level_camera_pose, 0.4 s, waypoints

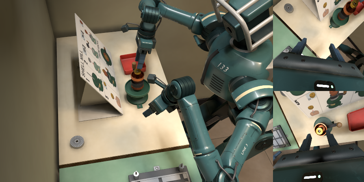R 14 865 960, -20 96 -20, -13 18 98, 49. L 69 864 720, -35 87 35, 70 0 71, 78. Base. Camera 1894, 0 73 68, 100 0 0
R503716490480596480487518598049 L517716430465587535570500571078 B500500500

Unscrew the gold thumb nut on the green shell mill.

R502718488497600497499503600049 L522717434467591525561500579078
